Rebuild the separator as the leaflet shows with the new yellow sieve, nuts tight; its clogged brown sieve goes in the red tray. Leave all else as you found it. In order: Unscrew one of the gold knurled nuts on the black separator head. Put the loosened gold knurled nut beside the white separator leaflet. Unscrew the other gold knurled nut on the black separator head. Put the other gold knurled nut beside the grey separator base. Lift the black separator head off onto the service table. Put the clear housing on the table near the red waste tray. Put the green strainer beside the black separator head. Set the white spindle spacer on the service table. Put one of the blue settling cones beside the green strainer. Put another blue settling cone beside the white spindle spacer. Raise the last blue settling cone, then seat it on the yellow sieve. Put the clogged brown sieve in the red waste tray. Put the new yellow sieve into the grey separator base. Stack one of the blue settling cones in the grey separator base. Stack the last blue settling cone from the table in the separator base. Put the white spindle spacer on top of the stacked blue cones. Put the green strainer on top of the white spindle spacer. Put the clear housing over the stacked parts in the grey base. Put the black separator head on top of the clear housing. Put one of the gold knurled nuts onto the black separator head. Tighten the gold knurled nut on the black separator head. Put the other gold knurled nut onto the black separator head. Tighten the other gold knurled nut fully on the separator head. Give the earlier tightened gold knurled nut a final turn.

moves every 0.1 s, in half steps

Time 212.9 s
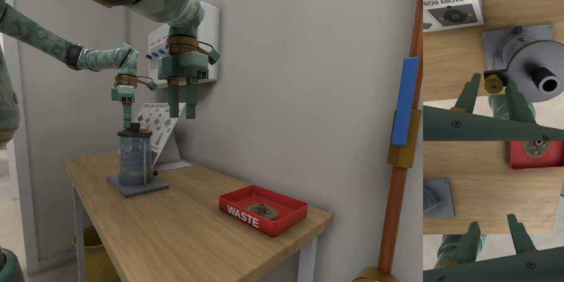C508 R482506371500600500578500437042e474466301 L430517429499600500532501405038e369454467

R489500511 L500486500
R475498522 L498470502
R453498543 L489448509
R434498565 L475432520
R417498582 L447448544
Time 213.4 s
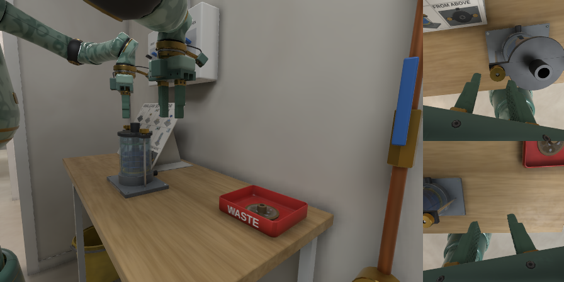C508 R473506380500600500578500437042e474466309 L428507431500600501532501405038e367448470

R410500588e487508597 L420472568
R410508588e475514598 L407486580
R419518580e466518587 L407488580
R449538548e465530548 L415488572
R481554515e469542510 L426490561
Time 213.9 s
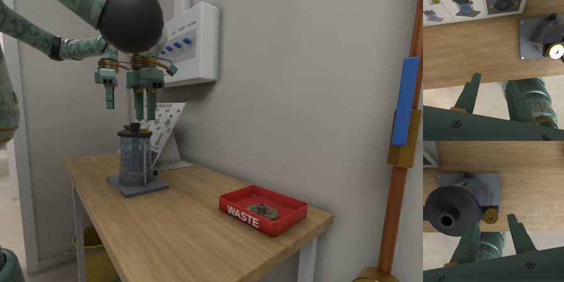C508 R452510401500600500578499437042e467470332 L405502451500600500532500405038e340443480

R498548500 L447494544
R502530498 L468496526
R500514498 L485498513
R500504498500500500500
hold
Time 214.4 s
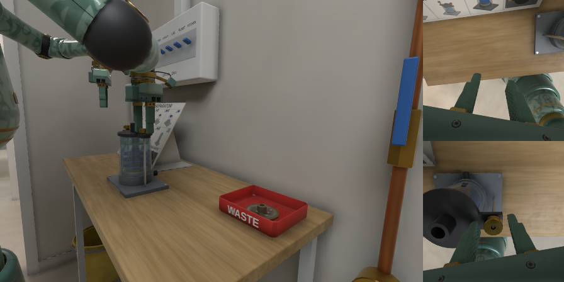C508 R452518401500600500578500437042e464475331 L397501458499600500532500405038e329441481

hold
R500498500500500500460
R500500500500500500460
R500500500500500500463
hold
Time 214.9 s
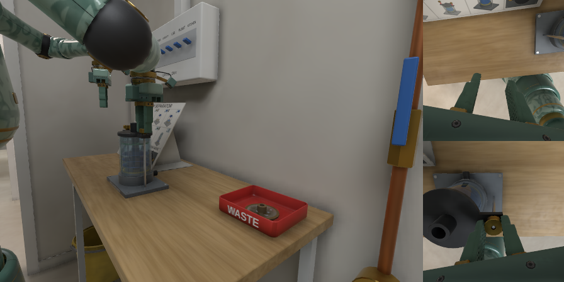C508 R452518401500600500578500437024e464475331 L397501458499600500532501405038e330441481

R502500498500504500500
R502500498500524500500
R502500498500550500500
R500500498500582500500e506494500
R500500498500602500500
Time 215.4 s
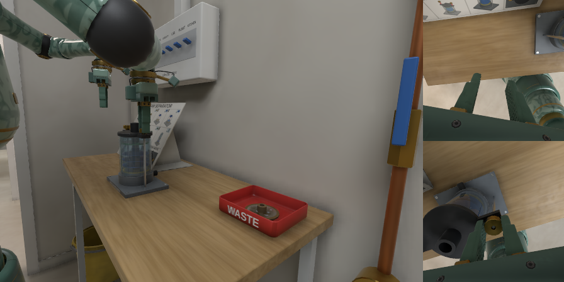C508 R452518401500600500543500410024e465474331 L397501458499600500532501405038e330441481

R500500498500586500500
R500500498500558500500
R500500498500544500500
R500500500500500500500
hold
